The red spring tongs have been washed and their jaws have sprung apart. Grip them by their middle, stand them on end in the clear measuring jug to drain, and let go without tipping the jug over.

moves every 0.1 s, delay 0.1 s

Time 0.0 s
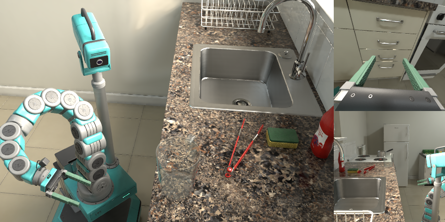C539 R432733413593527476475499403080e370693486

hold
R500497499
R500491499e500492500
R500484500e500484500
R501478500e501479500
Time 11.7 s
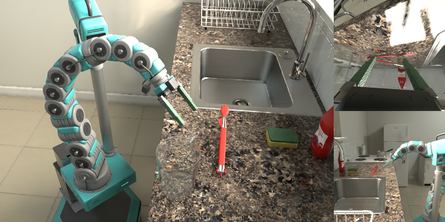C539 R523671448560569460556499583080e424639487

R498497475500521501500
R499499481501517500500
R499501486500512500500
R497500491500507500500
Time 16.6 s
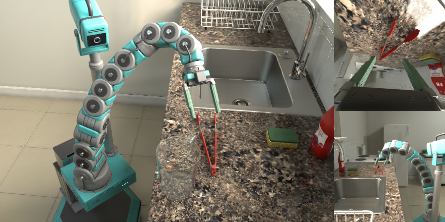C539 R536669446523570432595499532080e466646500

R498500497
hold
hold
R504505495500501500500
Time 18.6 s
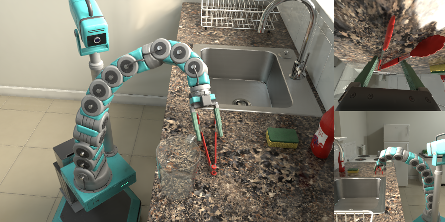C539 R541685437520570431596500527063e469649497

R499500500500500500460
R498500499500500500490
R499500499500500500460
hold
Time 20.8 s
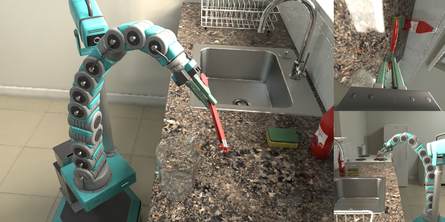C539 R538645433568562460560422481010e445636478

R484455486516508476500
R483458484517509477500
R481460481518510478500
R477463480520510479500
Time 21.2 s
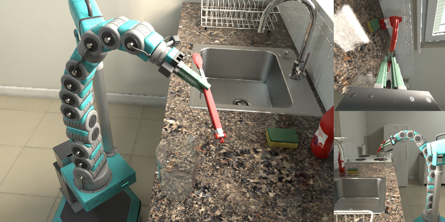C539 R532626427582544464526415455010e433634472

R473467477521510480500
R471471476522511482500
R469477475523511484500
R469483474524511486500
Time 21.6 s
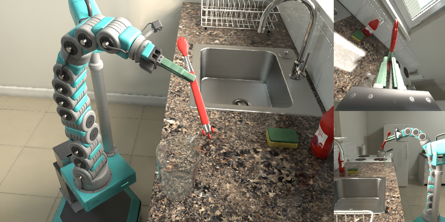C539 R520612417587532463494432427010e425634467

R467489474525511488500
R467493474526510490500
R466496473527510490500
R468501474526510491500
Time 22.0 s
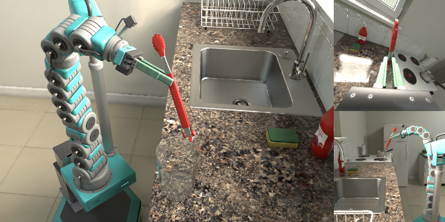C539 R506608406587531462472468410010e419634461

R473502480521508493500
R481503486516505496500
R489501492509503498500
R496501496503502499500
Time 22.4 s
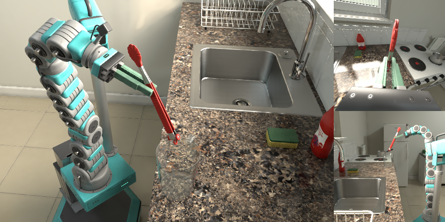C539 R495609398586534462460498408010e418635454

hold
R499499500500500500500
hold
hold
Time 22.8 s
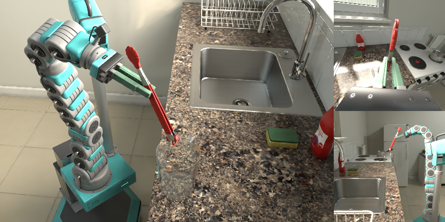C539 R495609398586534462459500409010e418635453

R503511498501500502500
R507523495502500504500
R509531494502500505500
R510538494502500506500
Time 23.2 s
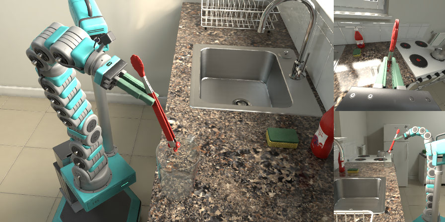C539 R497616396584538462459500409010e417636453

R511541495503500506500e489506499
R509541496503500505500
R507537497502500504500
R505533497501500504500
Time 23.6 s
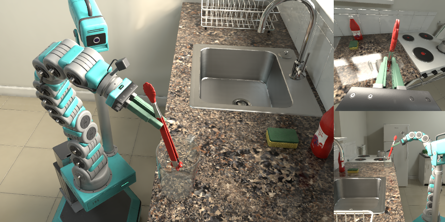C539 R502634394581546464459500409010e412638454

R502527499501500503500
R501523499
R500516499
R500511500501500501500
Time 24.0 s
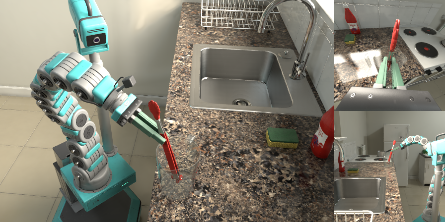C539 R503645393579549464459500409010e409640454

R499503500
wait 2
R500500500500500500540
R500500500500500500540
R499499499500500500540
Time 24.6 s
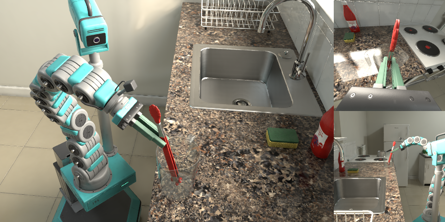C539 R503647393579550465459500409010e408641454

R499499500500500500540
R499499500500500499540
R499499500500500499531
hold
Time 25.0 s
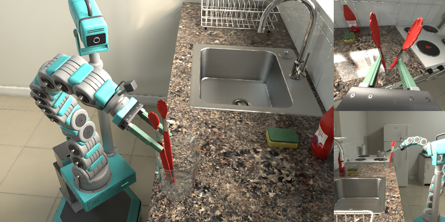C539 R503647393579550465459500409050e408641454

hold
hold
hold
R499499500
R493496503
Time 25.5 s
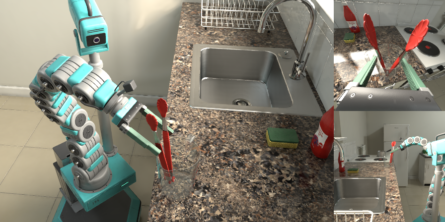C539 R503647393579550465459500409070e408641454

R486491506499500499500
R476486510499500498500
R469484513499500497506
R466484514498500495500
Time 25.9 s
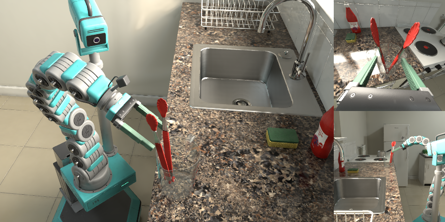C539 R498644396580548464459500409070e403641457

R467486514498500495510
R472489512498500496500e470507509
R479492509498500496500e476507506
R489496504
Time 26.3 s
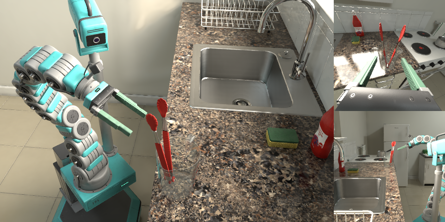C539 R484638402583541462459500409070e389643463

R496498501
hold
hold
hold
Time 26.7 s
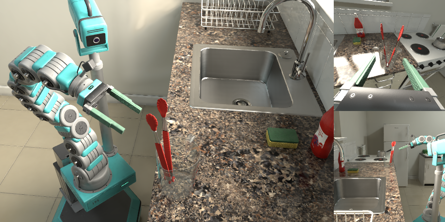C539 R481637403584539462459500409080e386644464

hold
hold
hold
hold
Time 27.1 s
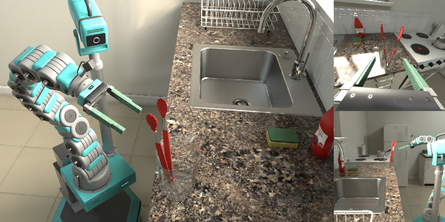C539 R481637403584539462459500409080e386644464

hold
hold
hold
hold
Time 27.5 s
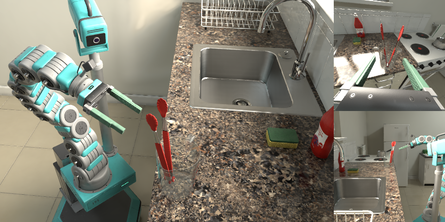C539 R481637403584539462459500409080e386644464

done
